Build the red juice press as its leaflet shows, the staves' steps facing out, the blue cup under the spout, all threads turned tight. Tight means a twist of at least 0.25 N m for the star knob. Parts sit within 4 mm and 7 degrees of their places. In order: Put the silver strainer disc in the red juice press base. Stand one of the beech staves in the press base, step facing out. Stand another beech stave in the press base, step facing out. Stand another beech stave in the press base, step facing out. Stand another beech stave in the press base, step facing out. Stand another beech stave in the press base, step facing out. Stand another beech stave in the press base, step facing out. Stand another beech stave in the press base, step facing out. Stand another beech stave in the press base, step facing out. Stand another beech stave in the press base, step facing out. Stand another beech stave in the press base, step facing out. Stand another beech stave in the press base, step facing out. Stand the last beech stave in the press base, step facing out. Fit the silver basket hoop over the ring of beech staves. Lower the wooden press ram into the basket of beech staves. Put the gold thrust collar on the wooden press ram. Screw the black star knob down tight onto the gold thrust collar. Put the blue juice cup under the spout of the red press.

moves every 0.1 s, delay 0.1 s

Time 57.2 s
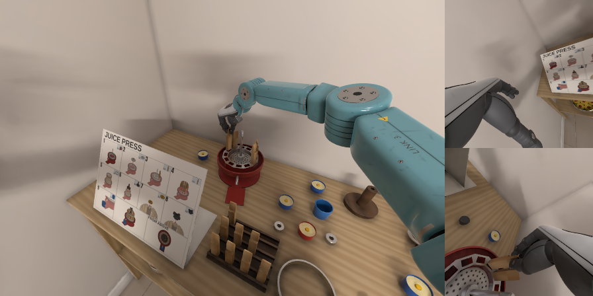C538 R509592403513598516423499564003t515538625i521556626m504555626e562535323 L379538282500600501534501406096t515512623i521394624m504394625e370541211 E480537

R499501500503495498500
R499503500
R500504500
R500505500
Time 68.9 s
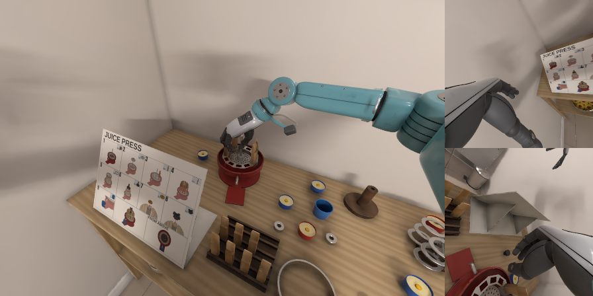C538 R513584361492595530403499477017t515531624i521563626m504563625e596534313 L379538282500600501534501406096t515512623i521394624m504394625e370541211 E480537

R491509431502472502500e512505492
R487518434503472502500e505508497
R482525438502472502500
R478534443502472502500
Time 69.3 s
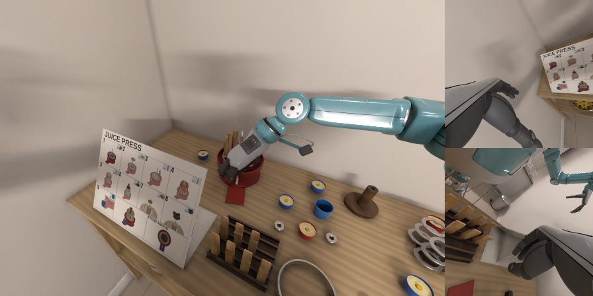C538 R510587332479593529420500441017t515531624i521563626m504563625e603535309 L379537282500600501534501406096t515512623i521394624m504394625e370541211 E480537

R478535451502475502500
R480533458501478502500
R486526470501484502500
R492519484500492502500e489508505
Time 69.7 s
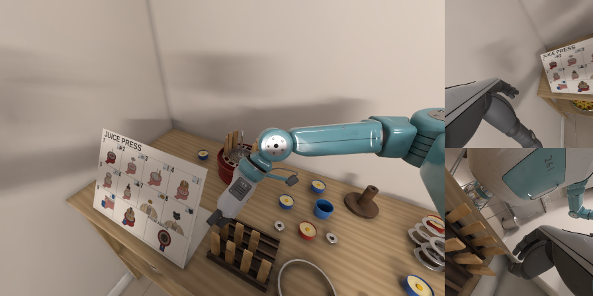C538 R501601310467592522446501416017t515531624i521563626m504563625e596542313 L379537282500600501534501406096t515512623i521394624m504394625e370541211 E480537

R497512495500497501500
hold
R500502500
hold
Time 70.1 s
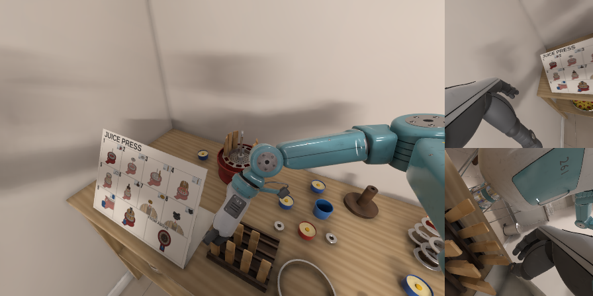C538 R498607306464591519453500412017t515531624i521563626m504563625e593545315 L379538282500600501534501406096t515512623i521394624m504394625e370541211 E480537

hold
R500501500
R500510500
R500519500t500504500i500497500m500497500
R500521499t500506500i500494500m500495500
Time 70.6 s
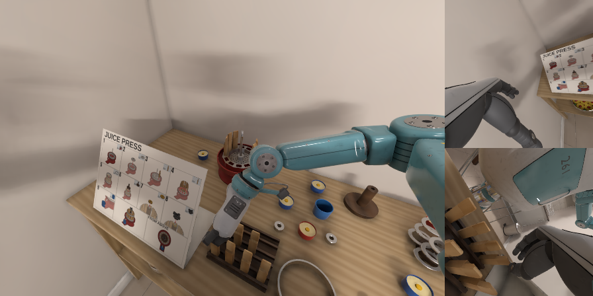C538 R498608306464591519453500412017t515531624i521563626m504563625e593546315 L379538282500600501534501406096t515512623i521394624m504394625e370541211 E480537

R499518500
R500510500t500505500i500494500m500495500
R500503500t500505500i500494500m500495500
Rt501500500m500495500
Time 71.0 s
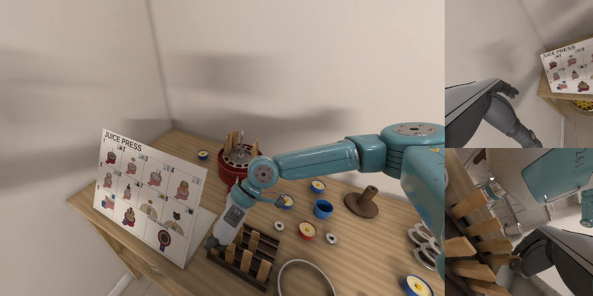C538 R498616306464591519453500412007t515536625i521557626m504558625e592550315 L379538282500600501534501406096t515512623i521394624m504394625e370541211 E480537

Rt501503499i500497499m500499500
Rt501508497i499496498m500499499
Rt501513495i499495497m501499498
Rt501513496i499494497
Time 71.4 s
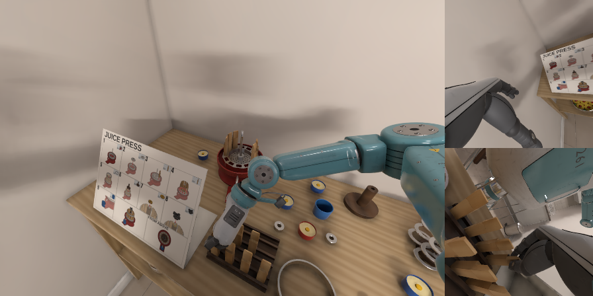C538 R498616306464591519453500412005t515536625i521555626m504556626e592550315 L379538282500600501534501406096t515512623i521394624m504394625e370541211 E480537

R500495500i499492497m500496498
R500486500
R500470501500501499500t501510497e504485500
R500453500500503499500e506475499
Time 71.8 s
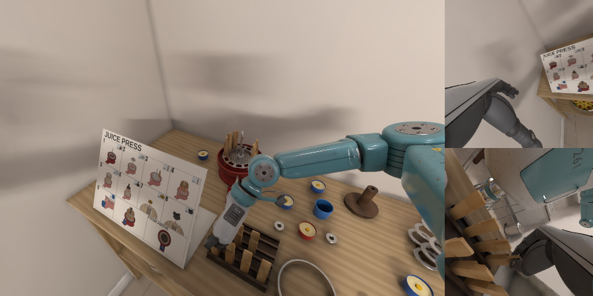C538 R498613306464591519453500412003t515538624i521556626m504557625e592549315 L379538282500600501534501406096t515512623i521394624m504394625e370541211 E480537

R501442503499507500500e510470496
R504438510499511500500e512471493
R510451525500514500500e516479490
R517473545500515500500e518493489
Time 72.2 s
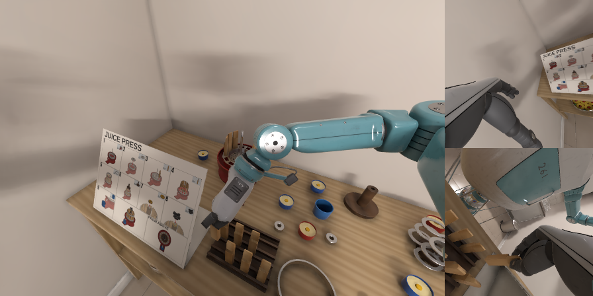C538 R499590308467592522445500417003t515538624i520556626m504556625e596537313 L379538282500600501534501406096t515512623i521394624m504394625e370541211 E480537

R523491559500515500500e516502490
R525499563500514500500e511504493
R523500563500514500500e503501498
R521501564500514500500e497501502
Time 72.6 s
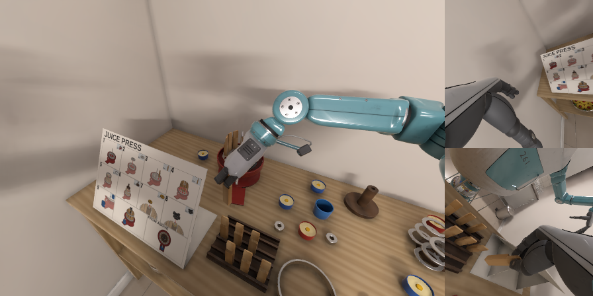C538 R508583330472591529428500431003t515538624i520556626m504556625e602536309 L379537282500600501534501406096t515512623i521394624m504394625e370541211 E480537

R515501565501514500500e488500508
R507502567501514500500
R497505566501514499500
R486507565501514499500
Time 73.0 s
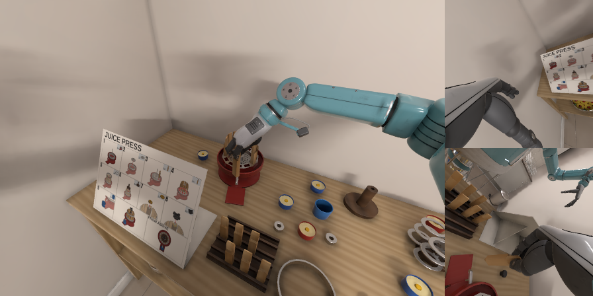C538 R514584359478592534415499447003t515538624i520556626m504556625e597537312 L379538282500600501534501406096t515512623i521394624m504394625e370541211 E480537

R481510559501513500500e453503520
R482514549501511500500
R488515534501508499500
R493516517
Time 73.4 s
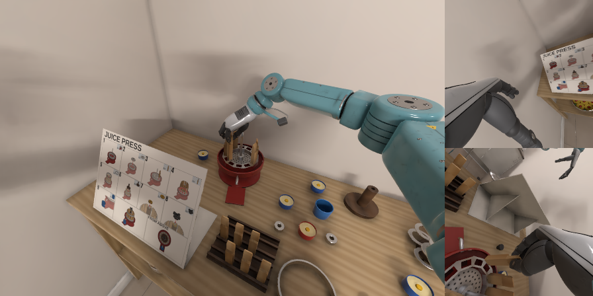C538 R510587381484592536408499461003t515538624i520556626m504556625e579539320 L379538282500600501534501406096t515512623i521394624m504394625e370541211 E480537

R497512506
R499507501
hold
hold
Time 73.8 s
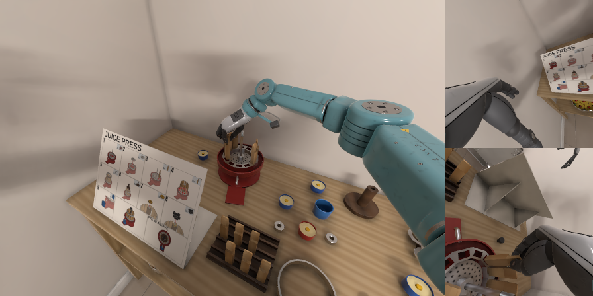C538 R507592388486592538406500466003t515538624i520556626m504556625e573541322 L379537282500600501534501406096t515512623i521394624m504394625e370541211 E480537

hold
hold
R499500500500501501500
hold
R499502500500501501500
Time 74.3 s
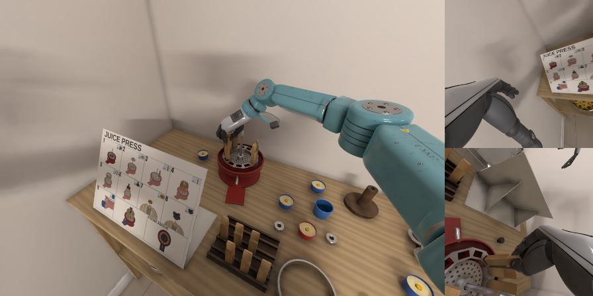C538 R507592388486592538406500466003t515538624i520556626m504556625e573542322 L379538282500600501534501406096t515512623i521394624m504394625e370541211 E480537

R500504500t500511497i500492497m501497499
R500506500
R500506500
R499506500
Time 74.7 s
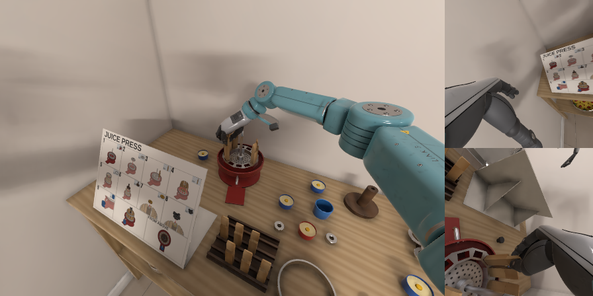C538 R507594388486591538406499467004t514538625i521556626m504557625e574543322 L379538282500600501534501406096t515512623i521394624m504394625e370541211 E480537

R500506500
R500506500
R500506500t501510497i500493498
R500506500t500504499i500497499m500498499
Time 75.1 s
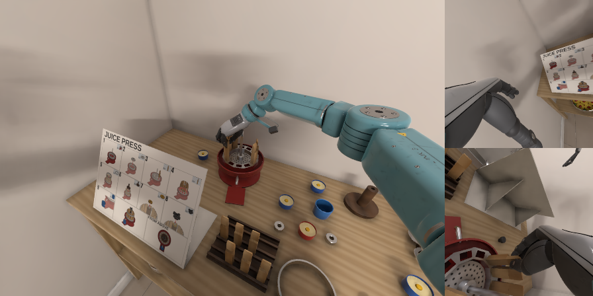C538 R507596388486591538406499467004t514538625i521556626m504557626e573544322 L379538282500600501534501406096t515512623i521394624m504394625e370541211 E480537

R500506500t500499500i499500500m500501500
R500504500t500499500i499501500
Rt500498500i500502500m500502500
Rt500498500i500503500m500503500
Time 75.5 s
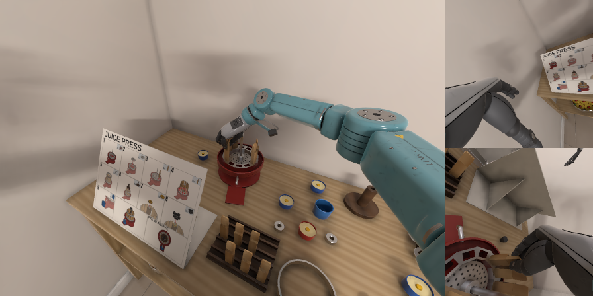C538 R507599388486591538406499467006t514536625i521557626m504558626e573545322 L379538282500600501534501406096t515512623i521394624m504394625e370541211 E480537

Rt500496500i500504500m500504500
Rt501495500i500506500m500505500
Rm500503500
hold
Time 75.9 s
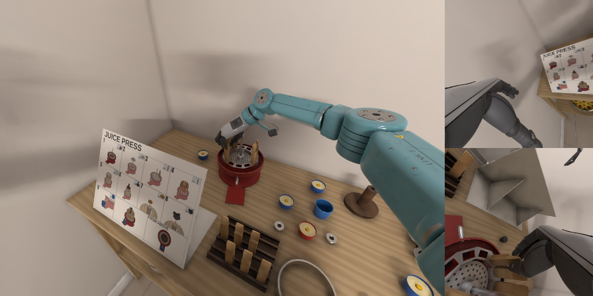C538 R507599388486591538406499467014t514532625i521561626m504562626e573545322 L379538282500600501534501406096t515512623i521394624m504394625e370541211 E480537

hold
R500499500
R500496500
R500488500
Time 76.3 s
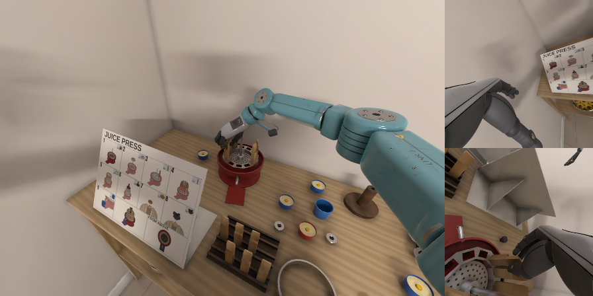C538 R507599388486591538406499467018t515530625i521564626m504563626e573545322 L379538282500600501534501406096t515512623i521394624m504394625e370541211 E480537

R500478498499499500500
R500467489497494499500
R501463476494489498500e505478499
R501474457493487497500e518482496
